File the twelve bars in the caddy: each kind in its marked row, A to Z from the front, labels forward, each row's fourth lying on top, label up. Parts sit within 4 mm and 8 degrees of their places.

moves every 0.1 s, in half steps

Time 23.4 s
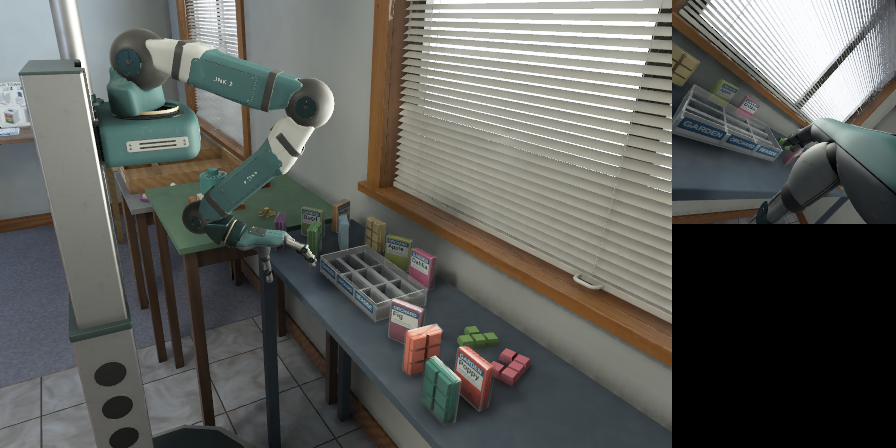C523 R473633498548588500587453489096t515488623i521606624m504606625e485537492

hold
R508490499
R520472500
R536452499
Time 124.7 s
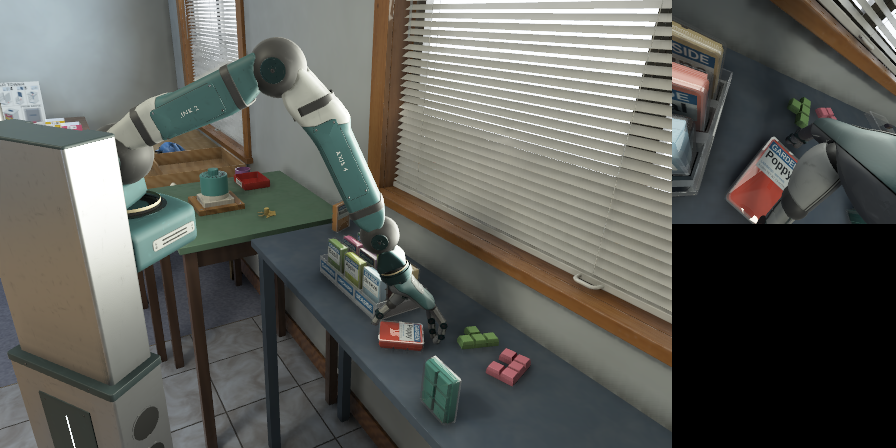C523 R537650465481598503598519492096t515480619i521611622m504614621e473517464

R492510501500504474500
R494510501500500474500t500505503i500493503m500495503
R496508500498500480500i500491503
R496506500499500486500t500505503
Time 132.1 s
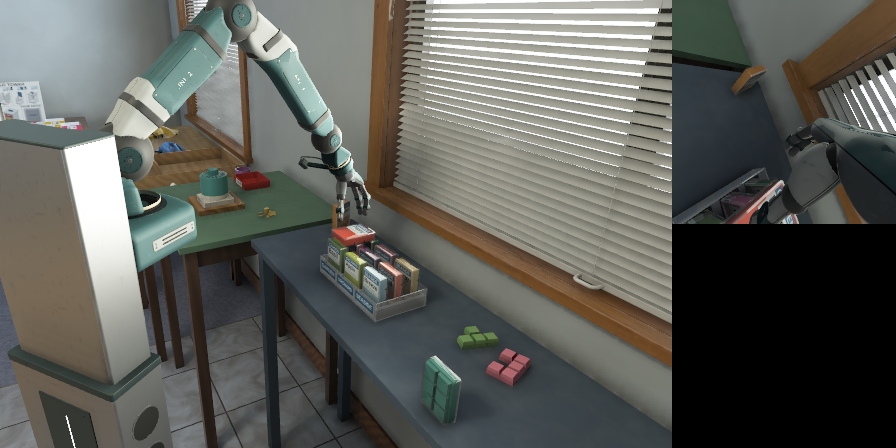C523 R509620555507597479558513581087t515494624i521598625m504596625e446497505

R482500588469436495500t500502500i500488500m500487500
R482502588472434496500t500506500i500487500m500488500
R482502590472434496500t500512500i500488500m500495500
R482502588474434496500t500512500i500495500m500495500
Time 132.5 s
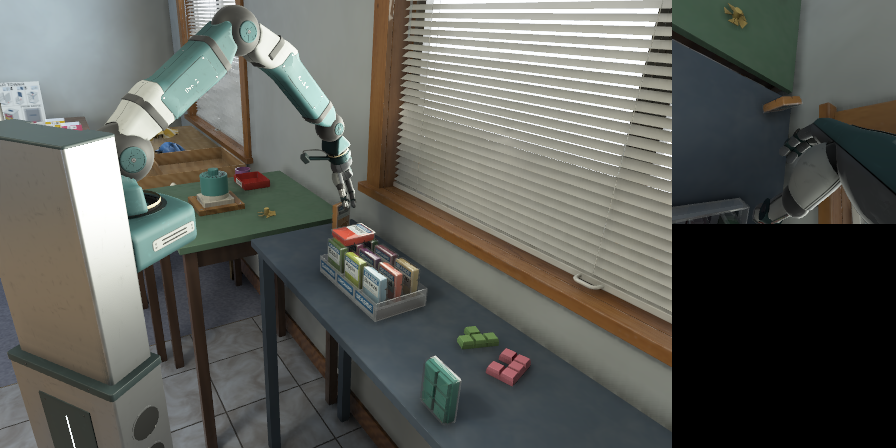C523 R506620575527590465510534594063t515503624i521581625m504581625e446505516

R482502588476434496500t500512500i500496500
R482502588476434496500t501500500m500499500
R481502586478434496500t501506500i500493500m500497500
R481502586478432498500t500504500i500499500m500499500
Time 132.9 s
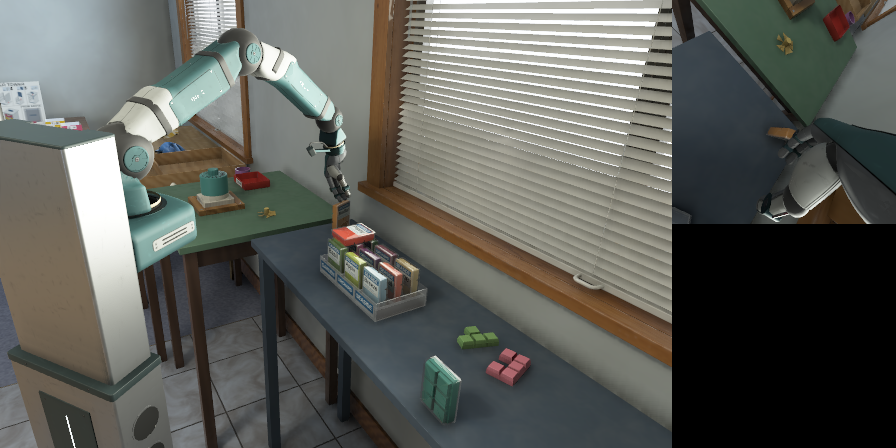C523 R503620591544583466473548583055t515509625i521578625m504579625e445516526

R483502584478432498500
R485504580480436500500t500503500i500500499m500499500
R488506571484444499500t500502500i500501500m500501500
R492512551490460499500
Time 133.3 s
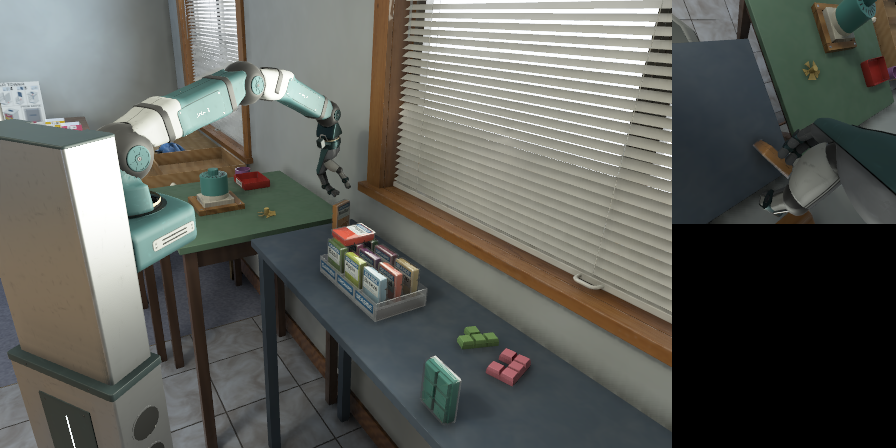C523 R500621609558579479438559551049t515514624i521577625m504578625e444533536

R494518529494476501500m500501500
R499512512498490500500
R500504504
hold
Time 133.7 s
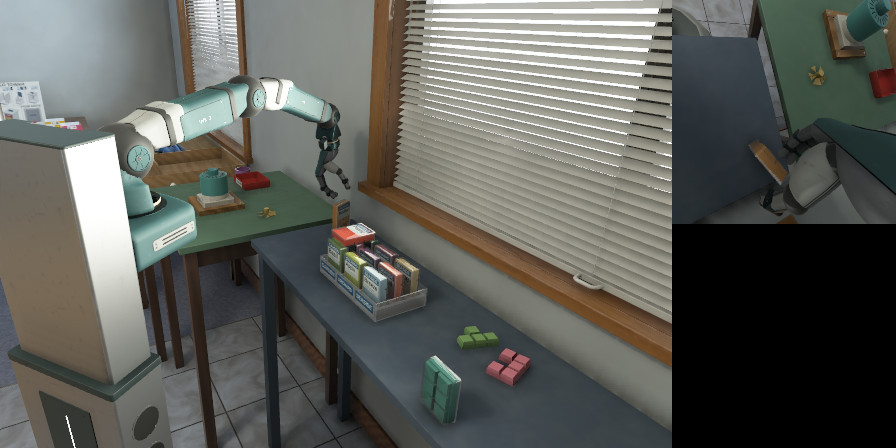C523 R500623612560578482435560546049t515515624i521578625m504579625e443541539

R500500500500500500500
hold
hold
R502520500
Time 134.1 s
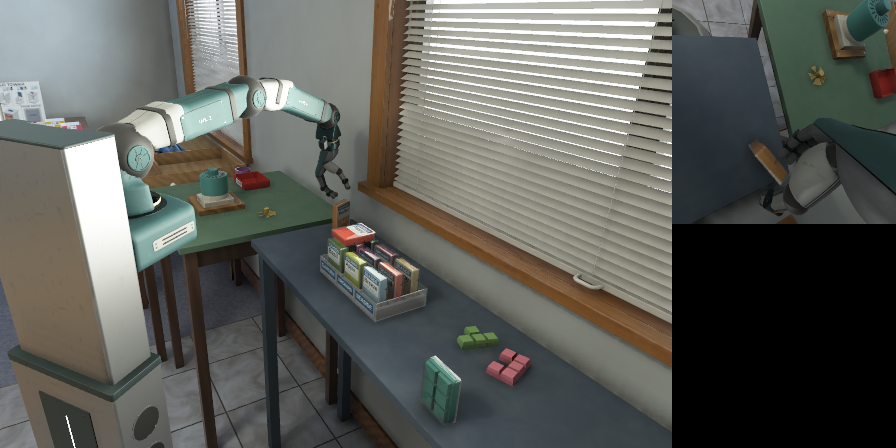C523 R500623612560578482435560546049t515515624i521578625m504579625e443541539

R502540502
R502556502
R502558502t500505500i500495500m500495500
R500552500
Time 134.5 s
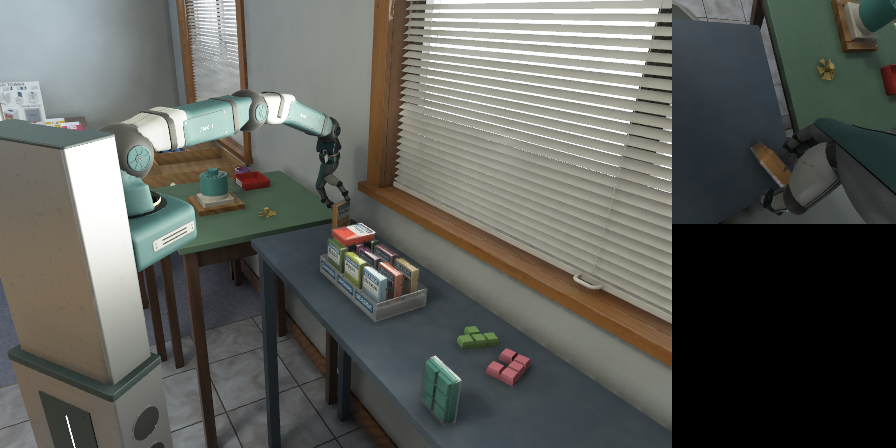C523 R500635612559578482435560546045t515516625i521576625m504577625e444550540

R500540500t500505500i500495500m500495500
R500524500t500504500i500495500m500495500
Rt500504500i500495500m500495500
Rt500504500i500501500m500495500
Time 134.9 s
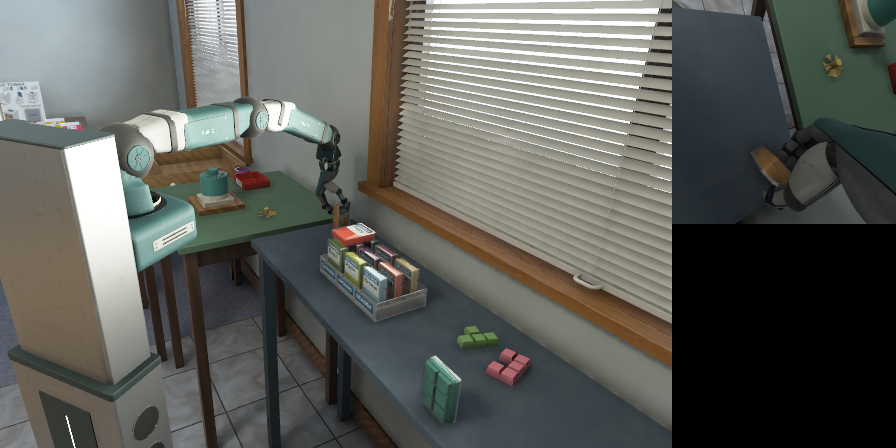C523 R500639612560578482435560546036t515520625i521572625m504571625e444554540

Rt500499500i500502500m500495500
Rt500501500i500499500m499500500
Rt500511498i500491499m500497499
Rt501523494i500485497m500495498
